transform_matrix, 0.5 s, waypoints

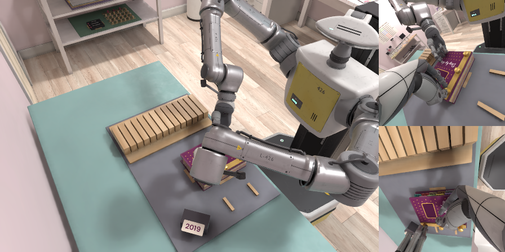R 578 28 84, 62 76 -18, -12 -14 -98, 0, tips 17 39 134, 17 63 135, 7 47 80, -11 43 71. L 661 128 75, 1 -1 -100, 44 90 -1, 0, tips 17 -43 132, 25 -62 136, 6 -55 133, -11 -45 63. Base. Camera 935 540 853, -30 -59 -75, -89 45 1
right matrix: 0.773 -0.121 0.623 0.578 -0.634 -0.140 0.760 0.028 -0.004 -0.983 -0.185 0.084; gripper: 0.000; thumb: 0.017 0.039 0.134; index: 0.017 0.063 0.135; middle: 0.007 0.047 0.080; ring: -0.011 0.043 0.071
left matrix: -0.898 0.440 0.012 0.661 0.440 0.898 -0.012 0.128 -0.016 -0.005 -1.000 0.075; gripper: 0.000; thumb: 0.017 -0.043 0.132; index: 0.025 -0.062 0.136; middle: 0.006 -0.055 0.133; ring: -0.011 -0.045 0.063
base: 0.000 0.000 0.000

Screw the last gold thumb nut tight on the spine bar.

right matrix: 0.777 -0.111 0.620 0.579 -0.630 -0.140 0.764 0.028 0.002 -0.984 -0.179 0.083; gripper: 0.001; thumb: 0.016 0.039 0.134; middle: 0.007 0.049 0.084
left matrix: -0.894 0.448 0.001 0.659 0.448 0.894 -0.004 0.129 -0.002 -0.003 -1.000 0.070; index: 0.025 -0.056 0.134; middle: 0.006 -0.057 0.134; ring: -0.011 -0.044 0.067
base: 0.000 0.000 -0.001
